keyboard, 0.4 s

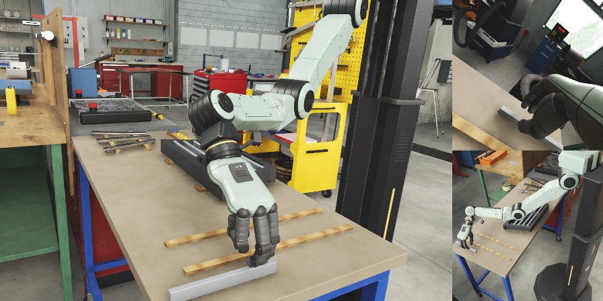R 62 339 551, 3 100 -4, 48 -5 -88, 25, tips 19 34 149, 31 78 150, 8 77 150, -13 48 80. Base. Camera 398, 1 28 96, 100 -5 0

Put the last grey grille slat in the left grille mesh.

> a1 f1 q1
